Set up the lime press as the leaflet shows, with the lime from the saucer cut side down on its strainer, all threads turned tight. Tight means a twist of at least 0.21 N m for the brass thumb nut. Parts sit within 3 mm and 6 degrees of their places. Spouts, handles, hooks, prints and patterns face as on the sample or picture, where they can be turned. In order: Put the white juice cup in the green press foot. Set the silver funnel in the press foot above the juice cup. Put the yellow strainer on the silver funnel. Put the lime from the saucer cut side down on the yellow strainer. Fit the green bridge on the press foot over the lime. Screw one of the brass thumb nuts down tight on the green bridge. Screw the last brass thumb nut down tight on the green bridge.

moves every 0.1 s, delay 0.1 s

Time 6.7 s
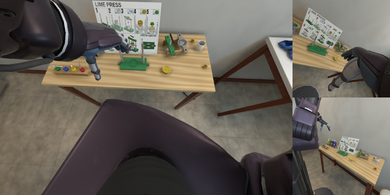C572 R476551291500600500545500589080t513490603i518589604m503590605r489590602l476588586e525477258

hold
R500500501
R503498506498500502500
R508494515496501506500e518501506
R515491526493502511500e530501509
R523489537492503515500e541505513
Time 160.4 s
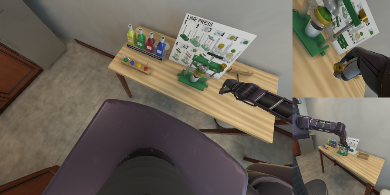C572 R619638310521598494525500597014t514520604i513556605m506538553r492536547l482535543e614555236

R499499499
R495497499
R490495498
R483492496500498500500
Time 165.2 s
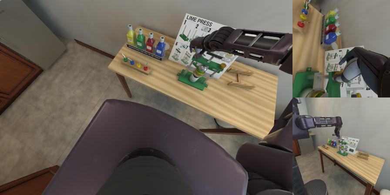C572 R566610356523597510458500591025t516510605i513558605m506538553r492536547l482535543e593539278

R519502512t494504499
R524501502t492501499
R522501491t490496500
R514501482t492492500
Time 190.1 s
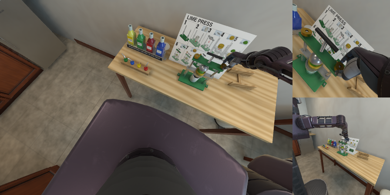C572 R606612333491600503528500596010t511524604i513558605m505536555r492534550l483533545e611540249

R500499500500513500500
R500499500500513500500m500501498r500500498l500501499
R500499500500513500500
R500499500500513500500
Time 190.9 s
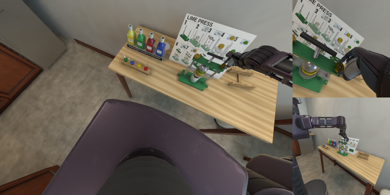C572 R606612333492599506559500580010t505525603i515557605m505538553r491535548l482534543e610542250

R501499499500513500500e497498508
R500500499499513500500t518540476r500501499l500501500
R500499499499513499500
R500499499500512499500
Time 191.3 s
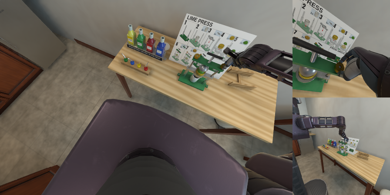C572 R606612333493600507573500569009t504526603i515557605m505538553r491535547l482535543e609542253

R500499499500508500500t520539476i507459475r500501500
R500499499500506500500
R500499499500505500500t522539475i507460476
R499499499500500500500
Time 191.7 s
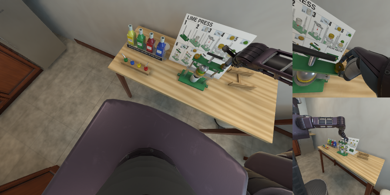C572 R606612333494599508578500562009t503526603i515557605m505538553r491536547l482536543e609542255

hold
hold
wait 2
R499499500500499500500t519537481i505462479
R499499500500498500500t510516496i501483495
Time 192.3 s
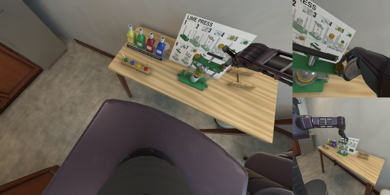C572 R606612333493599508577500564009t504526603i515557605m505538553r491536547l482536543e609542254

R499499499500497500500t500499500i500501500
R499498499499497500500t500498500i500503500
R499495499499496500500t501496499i500505500
R499490500500495499500t505485500i499513500m500499503r500498502l500498502
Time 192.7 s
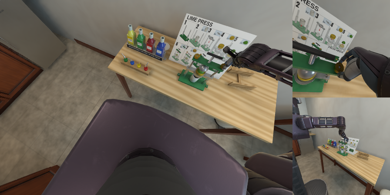C572 R606611333493599507573500568013t503523603i515559605m505538553r491536547l482536543e609541253

R498481500t508484501i498513500m500498506r500499503l500499502
R498472499500499500500t507490501i498506500m500498506r500498506l501498504
R498462498t504498501i498499500m500500506l500499502
R496456494t502502501r500500503
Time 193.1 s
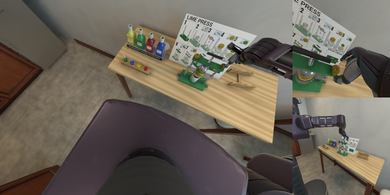C572 R606603333493600507571500571032t510509604i514570605m505536559r492534551l482534546e610536250

R489459482r500500502l500500501
R484468471m500500502r500500502
R483478468t501501500e505488473
R485486472l500500501
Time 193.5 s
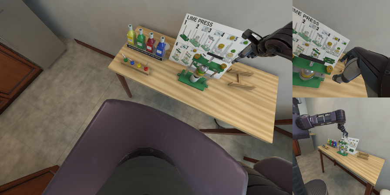C572 R602587325493599507571500571029t512511605i513568605m505537562r492534554l482533547e612530241

R489492481r500500501l500500501
R492495489l500500501
Rl501500501
Rl501500501
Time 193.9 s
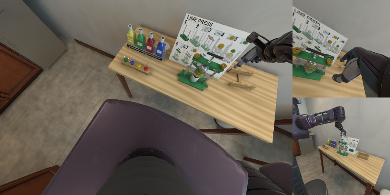C572 R598584318493599507571500571028t512511605i513568605m505537563r492534555l482533548e612529237

hold
Rl500500501
hold
hold
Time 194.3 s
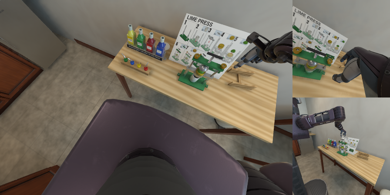C572 R598584318493599507571500571028t512511605i513568605m505537563r492534556l482533549e612529237

hold
hold
hold
hold
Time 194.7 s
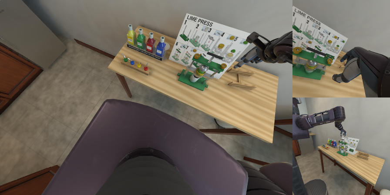C572 R598584318493600507571500571028t512511605i513568605m505537563r492534556l482533550e612529237

done
